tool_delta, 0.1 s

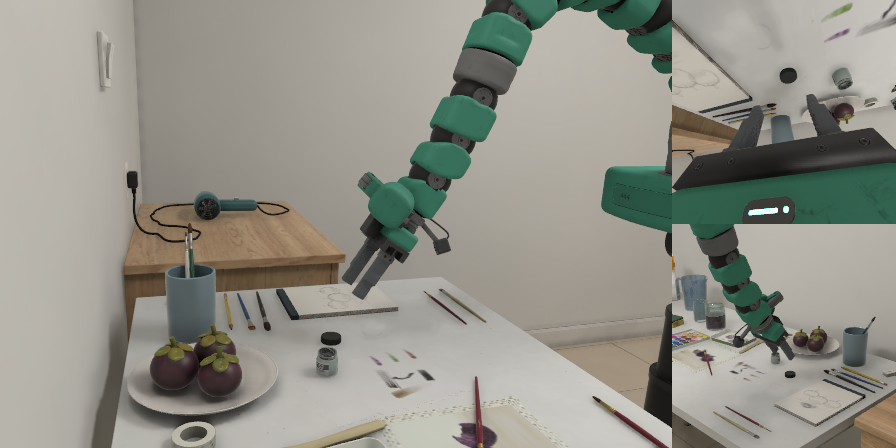R 42 290 853, -55 83 -12, 23 0 -97, 61. Camera 385, 1 22 98, 100 -3 0

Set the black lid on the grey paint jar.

R499509534500493501500
